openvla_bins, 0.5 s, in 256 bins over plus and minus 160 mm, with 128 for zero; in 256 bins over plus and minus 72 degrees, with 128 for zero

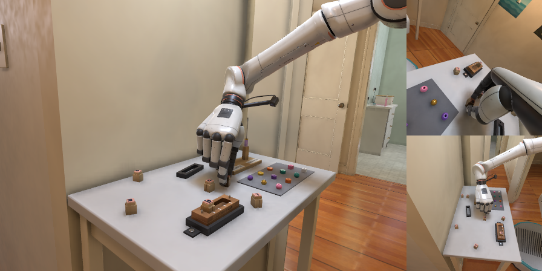R 59 107 707, -6 99 16, -39 12 -91, 5, tips 21 48 176, 22 87 179, 9 62 98, -14 57 88, -30 57 79. Camera 277, 3 -98 -21

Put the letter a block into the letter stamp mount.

125 111 103 129 153 132 0 128 128 128 128 128 128 128 129 125 128 129 125 127 129 125
